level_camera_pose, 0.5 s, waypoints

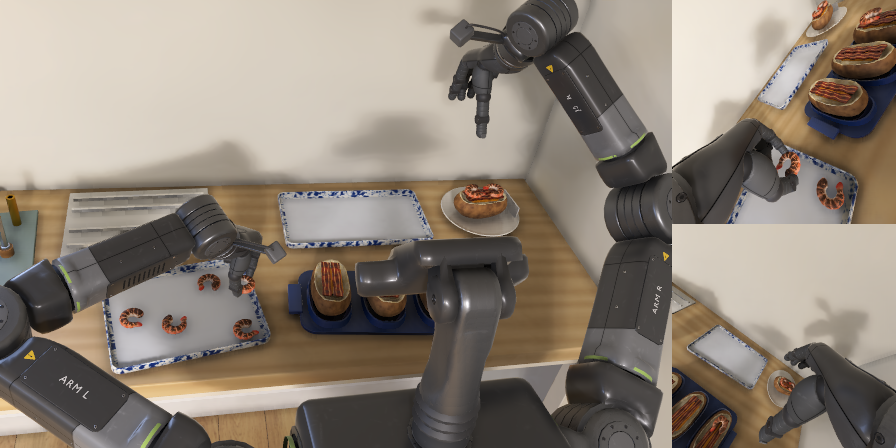R 271 505 929, 0 100 0, -20 0 98, 96, tips 15 -12 123, 21 106 124, 4 106 125, -13 107 122, -28 104 102. L -71 798 797, 1 100 0, -31 0 -95, 20, tips 15 -22 124, 16 -70 125, 6 -45 63, -10 -43 56, -22 -42 51. Base. Camera 1732, 7 63 77, 99 -11 0
R568626482500600500480500598096t500500500i500500500m500500500r500500500l500500500 L482699449501600500469500405020t500500500i500500500m500500500r500500500l500500500 B500500500

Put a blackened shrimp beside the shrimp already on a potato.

L506692451501600500435500424005t500492499i501507499m500501500 B501500500
